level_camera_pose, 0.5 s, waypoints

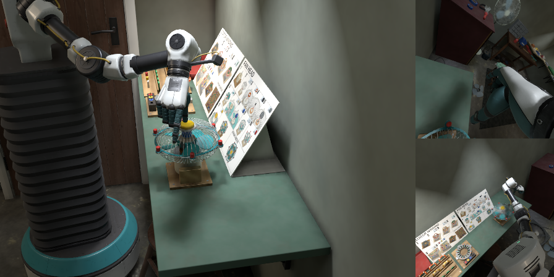R -79 562 1033, -1 100 0, -19 -1 -98, 72, tips 15 -12 123, 16 105 123, 6 43 74, -10 41 66, -21 39 60. Base. Camera 848, 0 50 87, 100 1 0
R480641508499600500481499402072t500500500i500500500m500500500r500500500l500500500 B500500500

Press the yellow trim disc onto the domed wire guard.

R480640508499600499481499402071
